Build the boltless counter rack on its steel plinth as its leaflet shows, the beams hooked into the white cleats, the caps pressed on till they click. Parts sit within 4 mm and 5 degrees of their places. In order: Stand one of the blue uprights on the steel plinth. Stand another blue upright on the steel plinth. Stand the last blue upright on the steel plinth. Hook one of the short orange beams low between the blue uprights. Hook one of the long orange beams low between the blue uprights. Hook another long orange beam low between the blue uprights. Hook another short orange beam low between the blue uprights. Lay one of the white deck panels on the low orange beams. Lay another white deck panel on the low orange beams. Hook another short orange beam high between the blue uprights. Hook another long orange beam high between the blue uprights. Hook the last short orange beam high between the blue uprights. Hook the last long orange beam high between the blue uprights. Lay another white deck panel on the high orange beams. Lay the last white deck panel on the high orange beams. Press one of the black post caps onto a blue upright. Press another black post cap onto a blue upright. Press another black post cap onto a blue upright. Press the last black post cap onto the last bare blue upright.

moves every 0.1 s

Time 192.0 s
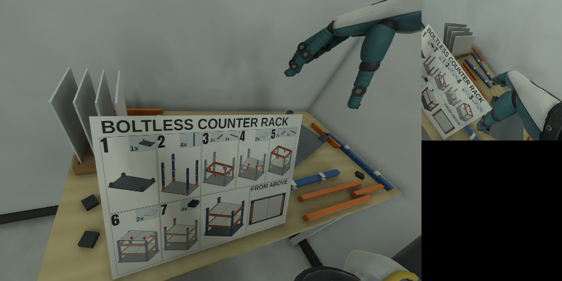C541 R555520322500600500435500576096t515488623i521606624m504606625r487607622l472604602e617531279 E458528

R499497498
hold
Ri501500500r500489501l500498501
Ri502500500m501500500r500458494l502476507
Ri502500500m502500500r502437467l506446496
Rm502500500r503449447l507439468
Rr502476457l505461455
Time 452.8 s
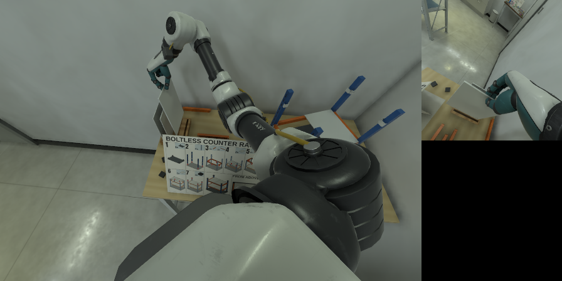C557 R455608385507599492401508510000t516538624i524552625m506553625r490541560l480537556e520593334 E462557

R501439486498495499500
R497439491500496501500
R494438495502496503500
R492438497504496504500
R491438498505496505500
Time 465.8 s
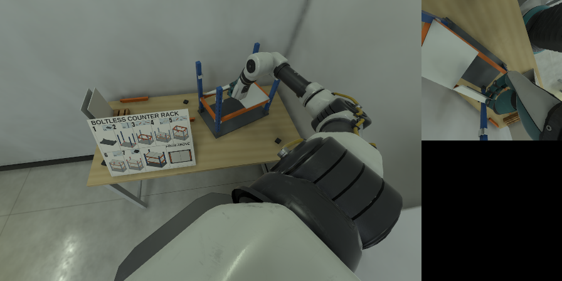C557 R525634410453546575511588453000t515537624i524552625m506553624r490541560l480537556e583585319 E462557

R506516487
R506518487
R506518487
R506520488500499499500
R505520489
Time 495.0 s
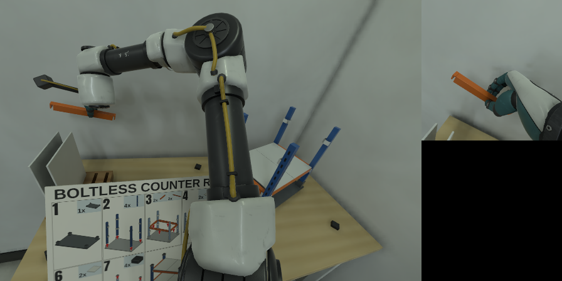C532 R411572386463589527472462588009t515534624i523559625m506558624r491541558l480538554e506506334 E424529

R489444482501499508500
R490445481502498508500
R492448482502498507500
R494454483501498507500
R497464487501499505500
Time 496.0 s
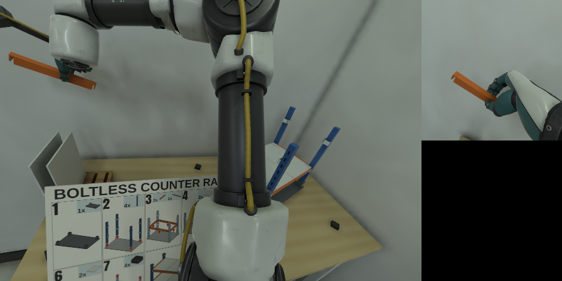C532 R405543377449582528475455586009t515534624i523559625m506558624r491541558l480538554e511494324 E424529

hold
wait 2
B498499498
B492496490
B484492479
B475488467
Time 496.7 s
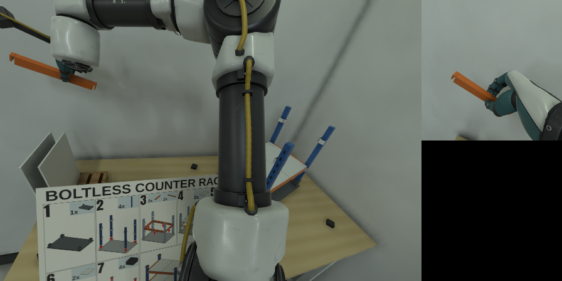C531 R406543377450582528475455586009t515534624i523559625m506558624r491541558l480538554e514494325 E424529

B466485457
B459482448
B454480441
R499497497 B450478435
B447477432
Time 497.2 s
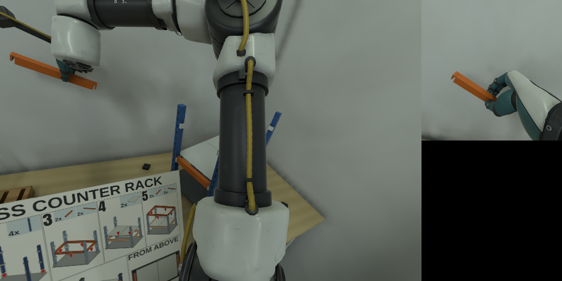C532 R406543377449581528475455586009t515534624i523559625m506558624r491541558l480538554e513494324 E424529

B447477432
B448477433
R500498497 B450478436
B455480442
B460483449
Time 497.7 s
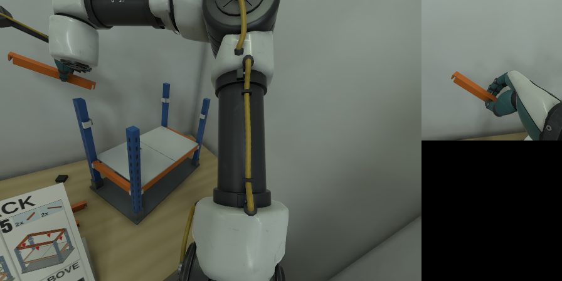C532 R405543376449581528475455586009t515534624i523559625m506558624r491541558l480538554e510494323 E424529

B468486459
B476489469
B485492479
B493496491
hold
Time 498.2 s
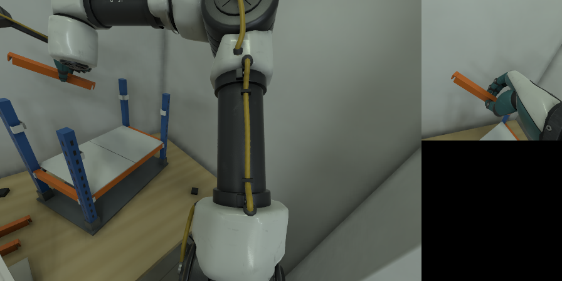C532 R405542376449581528475455586009t515534624i523559625m506558624r491541558l480538554e510494323 E424529

hold
hold
hold
hold
hold
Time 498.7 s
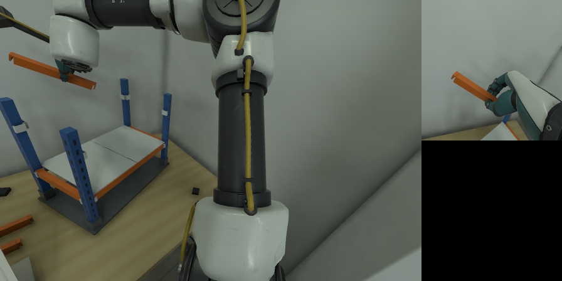C532 R406543377449581528475455586009t515534624i523559625m506558624r491541558l480538554e511494324 E424529

hold
hold
R508494508500504500500
R516490519499509500500
R526487531498515500500
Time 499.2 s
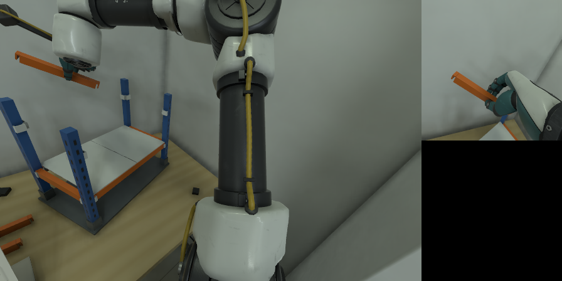C532 R408542380451582530479455587009t515534624i523559625m506558624r491541558l480538554e513495325 E424529

R532487536497518500500
R537488538496520500500
R541489536494520499500
R543493533493520498500
R544495530492520498500
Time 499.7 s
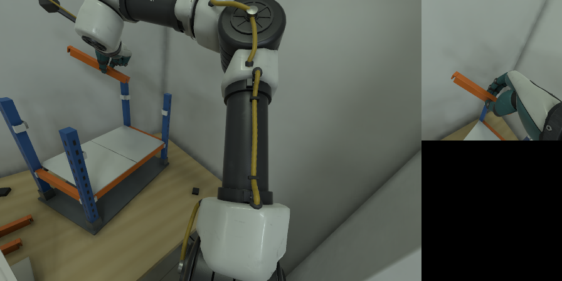C532 R424538397461584537504462592009t515534624i523559625m506558624r491541558l480538554e518499330 E424529

R545499526491519498500
R545501523490518498500
R543503518490517498500
R538503514490515498500
R530503508491511498500
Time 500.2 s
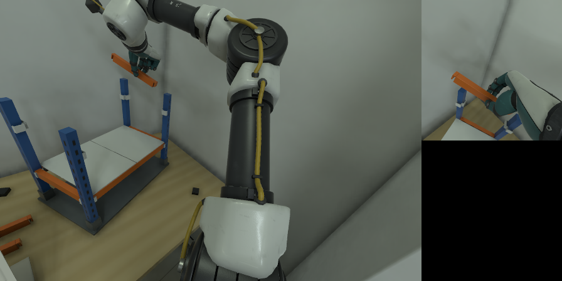C532 R446539409475591531533478592009t515534624i523559625m506558624r491541558l480538554e522505334 E424529

R522502505493508498500
R512500501
R506499500
R502498498500501500500
hold
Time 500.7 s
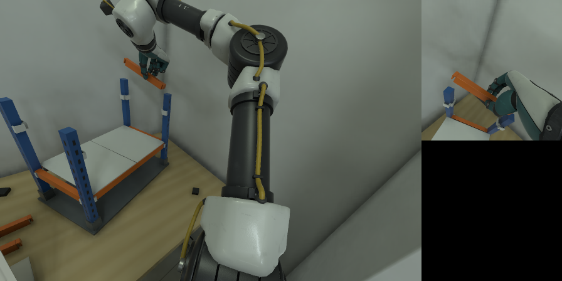C532 R452541411478594527540483590009t515534624i523559625m506558624r491541558l480538554e523506335 E424529

hold
hold
hold
R500505499500499501500
R500512499499499501500
R500520499499499501500
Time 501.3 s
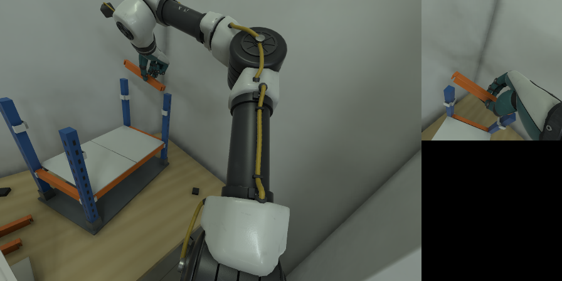C532 R452543411478594526540484590009t515534624i523559625m506558624r491541558l480538554e523507336 E424529

R502523498
R502526497
R503525497
R502520498499500496500
R501514499497500492500
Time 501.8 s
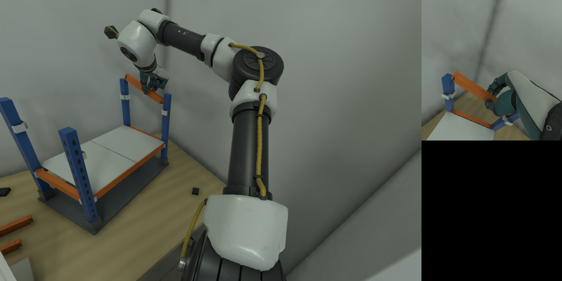C532 R453555410478594526539484591009t515534624i523559625m506558624r491541558l480538554e526514340 E424529

R499508499495500489500
R498505499495500488500
R498504499496500490500
R499504499497500493500
R501504499498500496500
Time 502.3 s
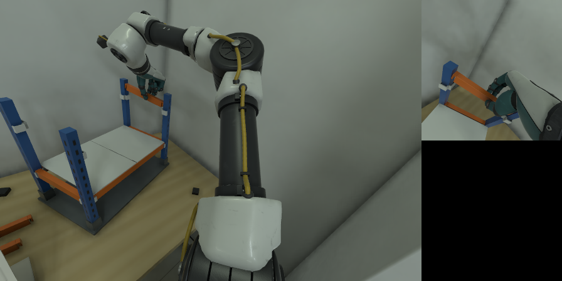C532 R452560410495598519537485592009t515534624i523559625m506558624r491541558l480538554e516510338 E424529

R502505499499500497500
R502504498499500497500
R501503498499500496500
R500501498499500496500
R499500499499500497500
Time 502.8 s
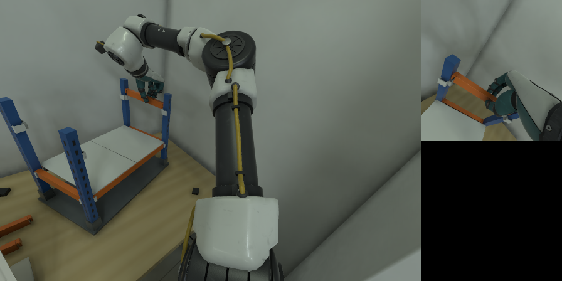C532 R453562410501599516536484592009t515534624i523559625m506558624r491541558l480538554e513510338 E424529

R500500499499500498500
hold
R501498499
hold
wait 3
R501500499
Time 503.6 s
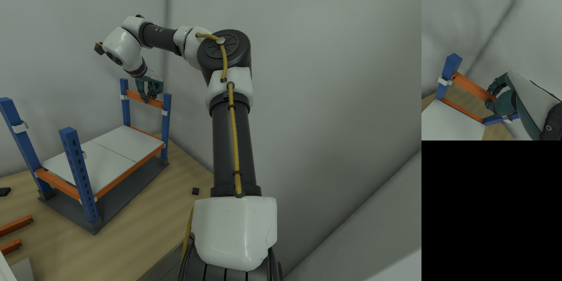C532 R452563411503599515535485592009t515534624i523559625m506558624r491541558l480538554e511510338 E424529

R501502499
R501505499
R501506498
R501506498
R502506498
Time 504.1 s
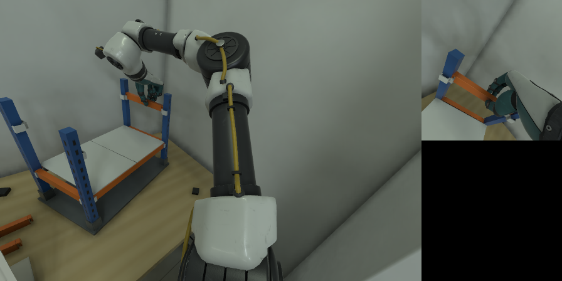C532 R452566411503599515535485592009t515534624i523559625m506558624r491541558l480538554e511511339 E424529

R502504499
hold
R501499498500499500500
hold
hold
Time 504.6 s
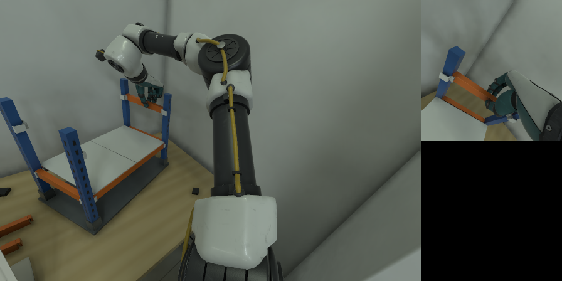C532 R452567411502599516534485593009t515534624i523559625m506558624r491541558l480538554e512512339 E424529

R501500499
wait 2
Rt501509497i499496498m500496498l499500500
Rt500501500i500499500m500499500l500500501
Rt500498500i500502500m500502500l501500500
Rt500496500i500504500m500504500l501500500
Rt500492500i500508500m500508500r500500502l500500501
Rm500508501r500498503l500500502
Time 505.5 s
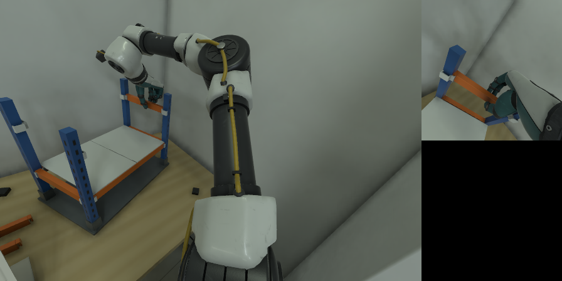C532 R453568411502599515534485593022t515528624i523565625m506564624r491541559l479538554e512512339 E424529

Rr500499505l500501504
Rt500499500
R501491498r499501503l500500502
R501480498r499501503l500500501
R501469496500501500500r500500502l500500501
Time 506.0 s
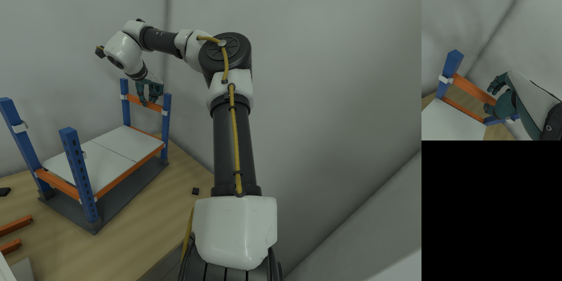C532 R453564410502599516535485593027t515525624i523568625m506568625r490540565l479538558e512511338 E424529

R502462490500503498500r500500502
R504459481501506495500l500501501
R507457470502509492500
R509459464503511491500
R509463464503511492500
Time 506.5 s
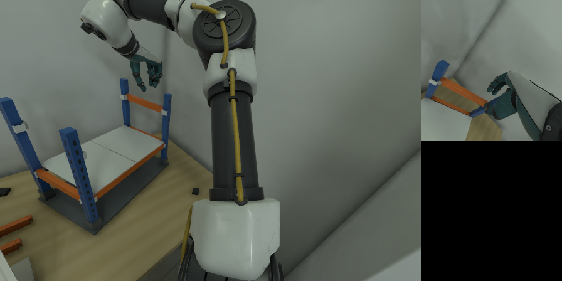C532 R455545399514597517544478587027t515526624i523568625m506568625r490540566l479539559e509502331 E424529

R508470469502510493500
R506478476501507494500
R505486484501505496500
R503492492
hold
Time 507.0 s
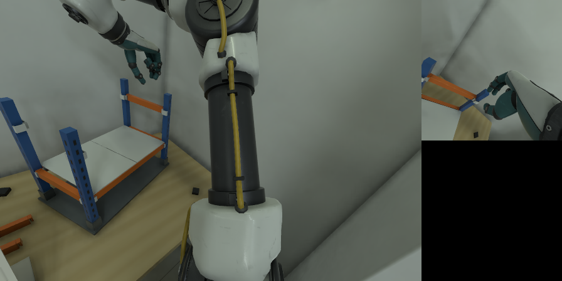C532 R458537391522596518550473582027t515526624i523568625m506568625r490540566l479539559e506496325 E424529

hold
R501498498
hold
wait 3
B505503504
B513509512
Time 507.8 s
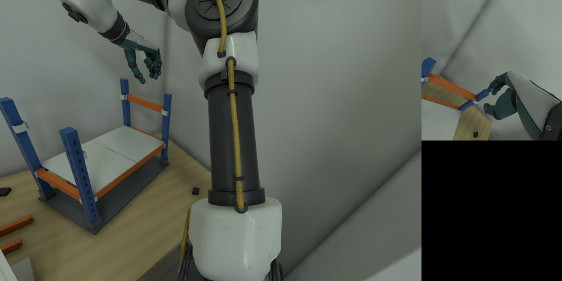C532 R458537391522596518550473582027t515526624i523568625m506568625r490540566l479539559e505496325 E424529

B523516521
B531522529
B538528536
B543532541
B545533542
